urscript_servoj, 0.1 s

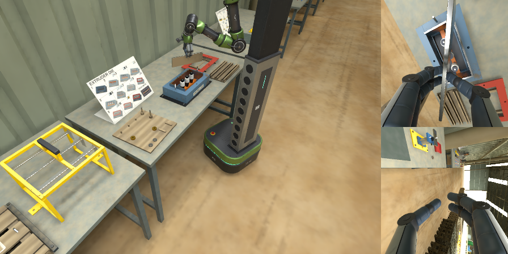R joints 67 -5 135 0 -100 1, 262 -661 1246, 35 -87 -34, 13 -32 94, 12, tips 0 -15 146, 12 14 147, -12 14 146. L joints 57 -23 144 28 -103 125, 226 391 1128, -14 6 -99, 98 -14 -15, 2, tips 0 10 144, 12 -9 146, -12 -8 146. Torso joints 833. Base. Camera -980 1297 1846, 58 -45 -68, -61 -79 1
servoj([1.1770, -0.0897, 2.3579, -0.0058, -1.7454, 0.0091]) # right
rq_move(231) # right
set_thumb([0.000, -0.015, 0.146]) # right
set_index([0.012, 0.014, 0.147]) # right
set_middle([-0.012, 0.014, 0.146]) # right
servoj([0.9944, -0.4075, 2.5192, 0.4949, -1.8046, 2.1781]) # left
rq_move(251) # left
set_thumb([0.000, 0.010, 0.144]) # left
set_index([0.012, -0.009, 0.146]) # left
set_middle([-0.012, -0.008, 0.146]) # left
set_torso([0.833])
set_base([0.000, 0.000, 0.0000])

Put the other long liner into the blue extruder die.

servoj([1.1753, -0.0897, 2.3562, -0.0067, -1.7439, 0.0100]) # right
set_index([0.012, 0.014, 0.146]) # right
servoj([1.1721, -0.5802, 2.5095, 0.4544, -1.6027, 2.1533]) # left
rq_move(255) # left
set_thumb([0.000, -0.012, 0.132]) # left
set_index([0.012, 0.010, 0.136]) # left
set_middle([-0.012, 0.011, 0.137]) # left
